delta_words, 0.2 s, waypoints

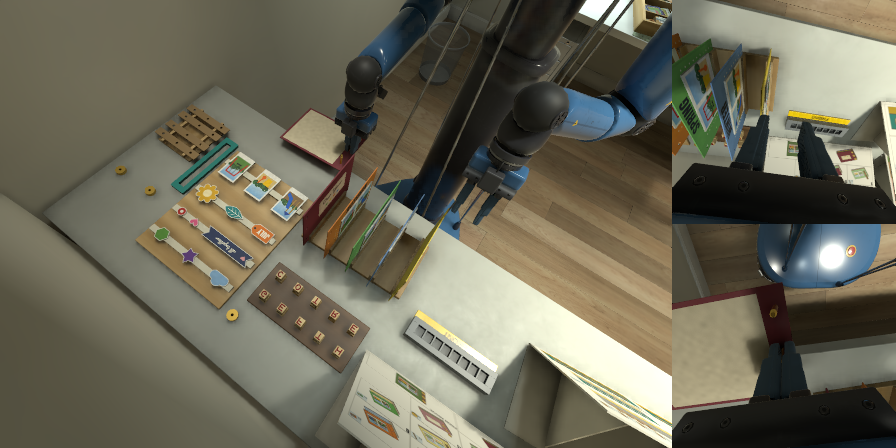R 101 736 616, 0 100 -6, 84 -3 -54, 5. L 309 578 336, -17 94 -31, 82 -4 -57, 36. Base. Camera 788, 7 89 46, 100 -8 0

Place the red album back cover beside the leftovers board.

R right 2 up 1 near 1 tipaway 0 close 5 L right 2 near 1 tipaway 0 B511475489
